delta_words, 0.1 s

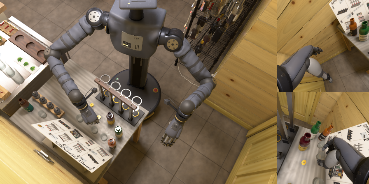R -204 1319 427, 4 99 10, 57 6 -82, 23, tips 15 21 124, 15 73 125, 6 43 74, -10 40 66, -22 39 60. L 218 1221 314, 0 100 0, 53 0 85, 96, tips 15 12 123, 21 -106 124, 4 -106 125, -13 -107 122, -28 -104 102. Base. Camera 1463, 4 91 42, 100 -4 0

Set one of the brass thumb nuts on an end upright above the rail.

R right 1 down 38 away 29 tipnear 3 ccw 14 close 1t500500500i501500500m500500500r500500500l500500500 L right 0 B500500500
